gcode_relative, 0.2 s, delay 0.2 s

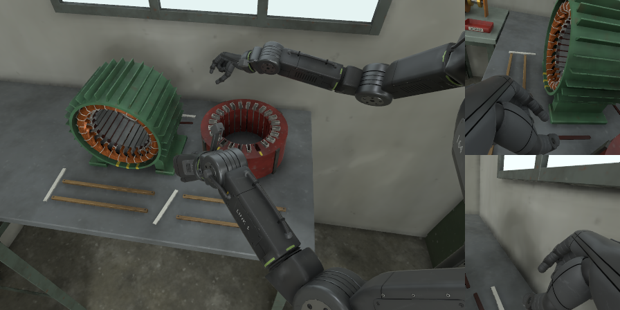R 681 -402 194, 59 24 -77, 68 -66 32, 19, tips 13 18 105, 12 61 105, 5 37 62, -8 34 56, -17 33 50. L 634 -75 170, 16 -73 -66, -93 -34 16, 10, tips 12 -23 104, 13 -55 105, 5 -37 62, -8 -34 56, -18 -33 50. Base. Camera 395 378 742, 19 -64 -75, -96 -28 0

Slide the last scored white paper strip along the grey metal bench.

T1 G91 G1 X-17.0 Y-14.3 Z-30.0 A2.7 B7.2 C-2.2 S18.5
T2 G91 G1 X0.0 Y0.0 Z0.0 A0.0 B0.0 C0.0 S9.8
